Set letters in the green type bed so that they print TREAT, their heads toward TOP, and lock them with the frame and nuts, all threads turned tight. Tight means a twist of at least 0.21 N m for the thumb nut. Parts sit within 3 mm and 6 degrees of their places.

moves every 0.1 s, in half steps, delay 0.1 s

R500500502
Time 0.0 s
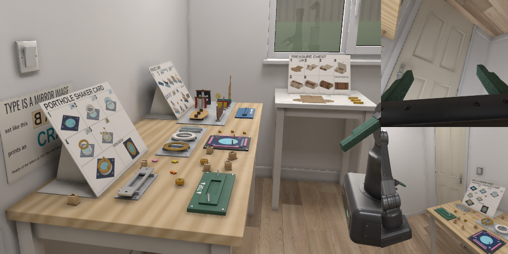C515 R571557383418556489536535413110e628451443

B505500500
B518499500
B534498500
B546497500
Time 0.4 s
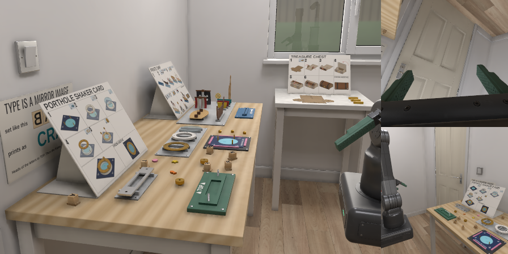C515 R567557385418556489536535413110e625451444

B550497500
B546497500
B535498500
B519499500
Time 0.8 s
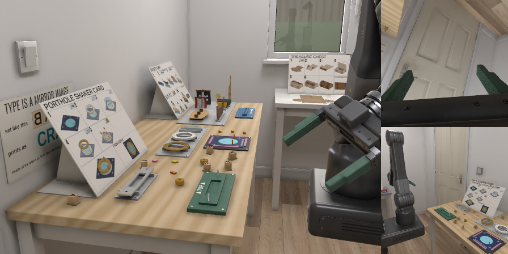C515 R547558393418557489536535413110e606451451

hold
hold
hold
hold
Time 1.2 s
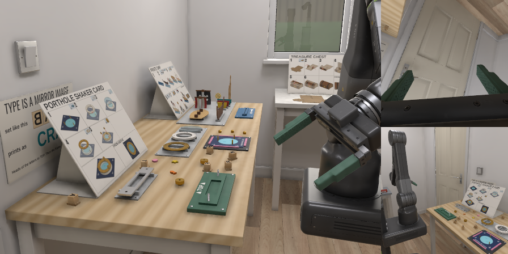C515 R545557394418556489536535413110e602451453

R494500504500502500460
R478498507496514498460
R453494512490528494460
R427490518486542491500
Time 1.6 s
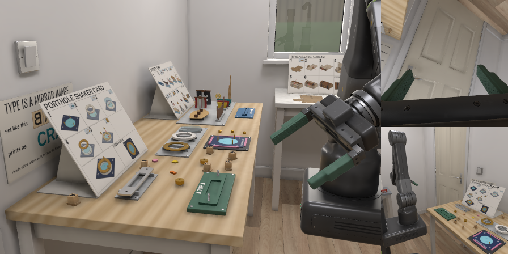C515 R542557394418557494530532410100e601452452

R406484529483554489460
R396480539479562489474
R393476549477566489500
R393472557476566491500
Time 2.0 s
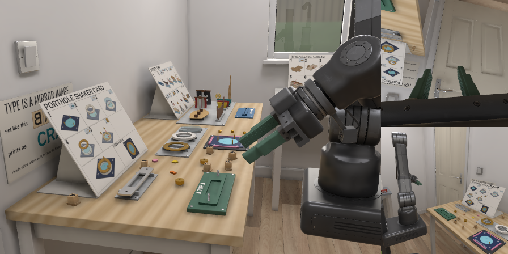C515 R521554401426565517493518402044e596452449

R395470565476566491500
R398470573474566493500
R400468577474566495500
R404468583474564495500
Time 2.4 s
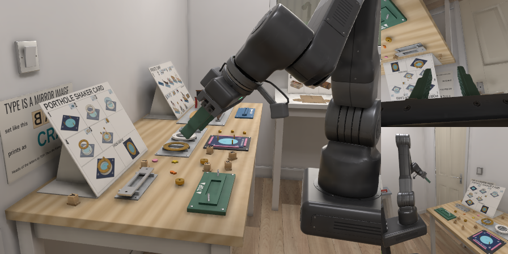C515 R499548415445575536447502415044e587454446

R409470588472562495500
R413472592472562499500
R417474596472560501500
R421476600472558501500
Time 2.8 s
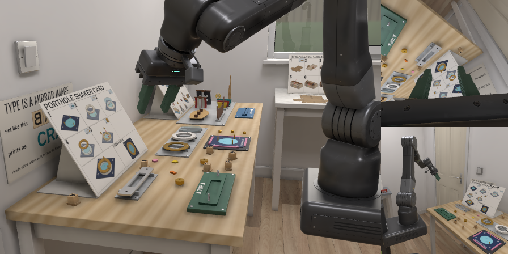C515 R479542434466585540414490449044e576456447

R425478604474558501500
R431482607474556503500
R434488609474554505500
R440492613474552507500
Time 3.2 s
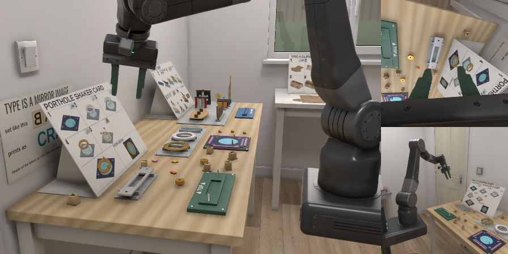C515 R462538456482593532402483493044e562460452

R444498615474548507500
R450502618476546509500
R454506618476546509500
R460510620475544511500
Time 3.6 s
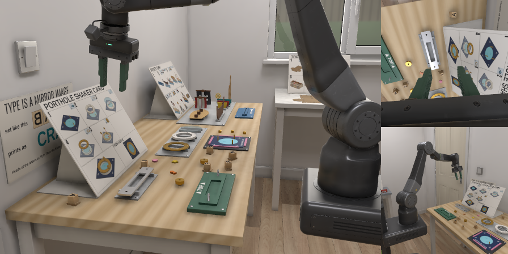C515 R450538482486597519407481532044e550465462

R464516622477542513500
R470522623479542513500
R476526623479540513500
R482528623479538513500
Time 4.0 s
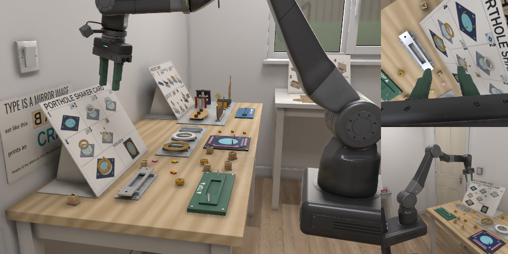C515 R442543508482598506425482563044e541470475

R486532623481536515500
R492536624483534515500
R496538624483532515500
R502540622483532515500
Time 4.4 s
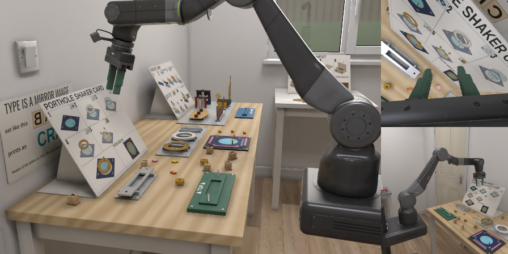C515 R439551536473596498446486583044e536477490

R506542622485532515500
R512544621487530517500
R518546619487528517500
R524544617487528517500
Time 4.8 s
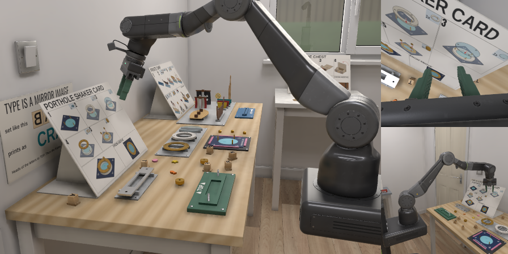C515 R440561563461592495469492595044e534484506

R526544613489526515500
R527540603491524516500
R527538591493522514500
R526528573493516512500
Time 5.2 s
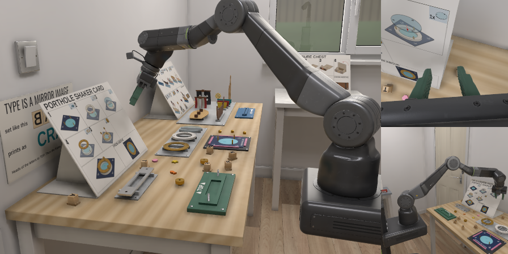C515 R446570587449586496488498599044e535492521

R521520555496512510500
R513510529498508506500
R506502506
hold
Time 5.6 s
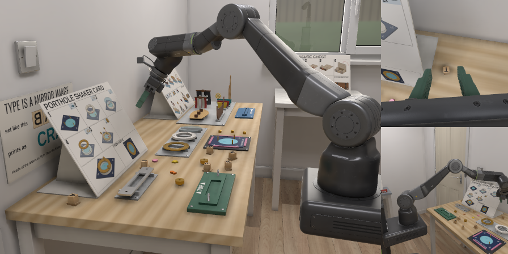C515 R449574597444583497496501600044e538497528

hold
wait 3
R502496496
hold
hold
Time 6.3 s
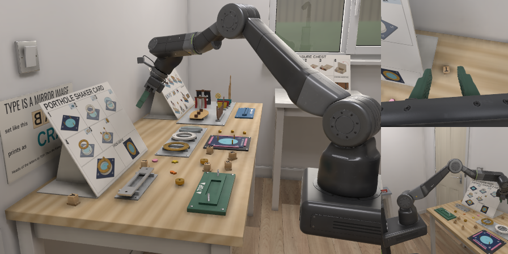C515 R450574597444583497496500600044e538497528

hold
R502500496
R502512496e498516500
R500528498e498534500
R500542498e498544502
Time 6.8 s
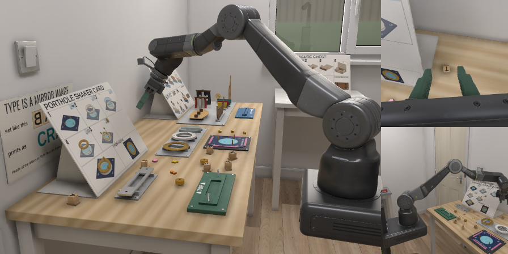C515 R450577597444583497496500600044e538498528

R500548498e498544502
R502542498e498542502
R502536498e500540500
R502536498e500540500
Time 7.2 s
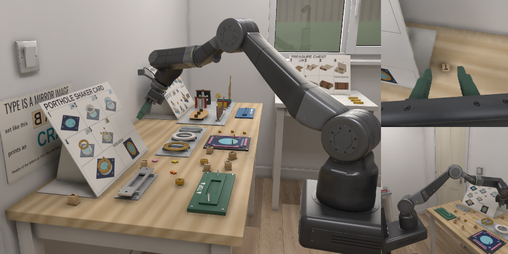C515 R449587597444583497496500600044e537507529

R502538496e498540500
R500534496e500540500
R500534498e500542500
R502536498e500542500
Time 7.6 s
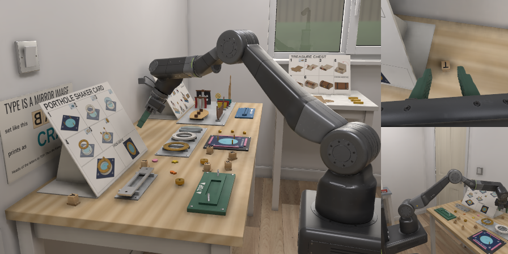C515 R449595597444583497496500600044e537515528

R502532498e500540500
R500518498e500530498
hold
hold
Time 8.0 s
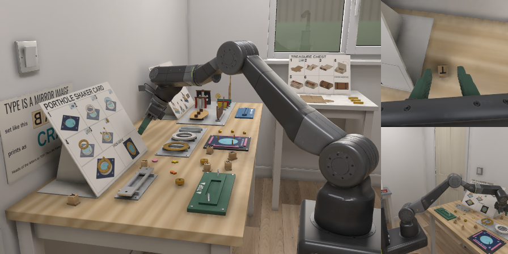C515 R449601597444583497496501600044e538523528

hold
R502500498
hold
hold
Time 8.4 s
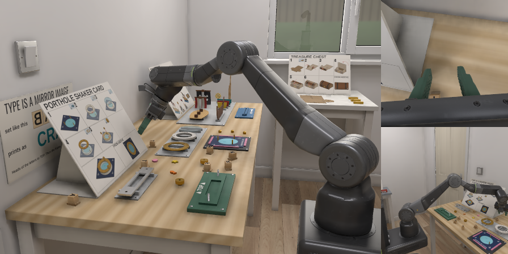C515 R450601597444583497496500600044e538523528

hold
R524498491
R551498483
R573496476
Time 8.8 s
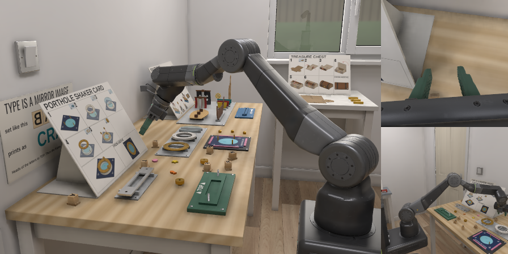C515 R453601596444583497496501600044e539522528

R582498472
R575498474
R561498479
R535500486
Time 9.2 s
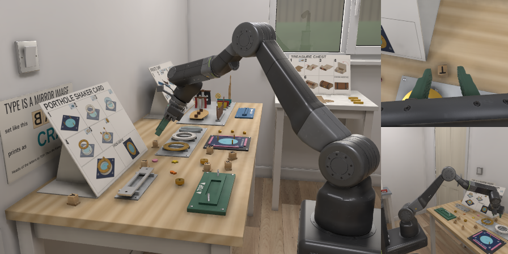C515 R469601591444583498496500600044e549510524

R512498495
hold
hold
R500498498502500500500
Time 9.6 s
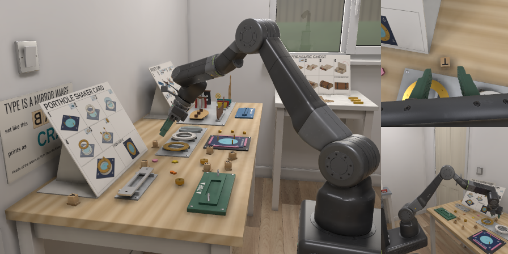C515 R472601590444583497496500600044e551507523

R498502498502500500496
R484520497
R468540498500502500500
R466548498
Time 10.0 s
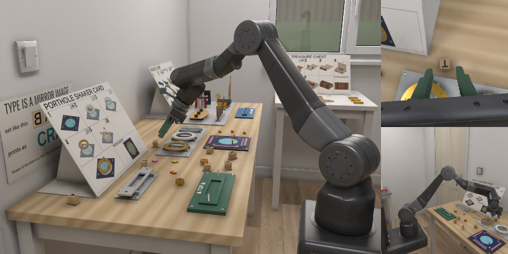C515 R469604590444583498496500600040e550509523

R472540499
R484520497
hold
R502496498
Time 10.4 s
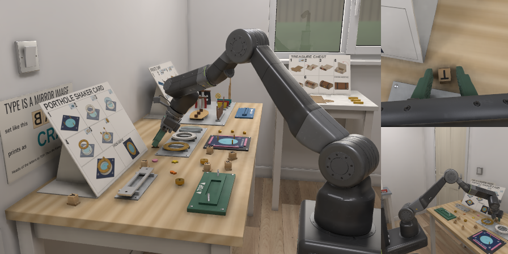C515 R464612590444583498497500600040e544514525

hold
hold
hold
R500498498500500500471
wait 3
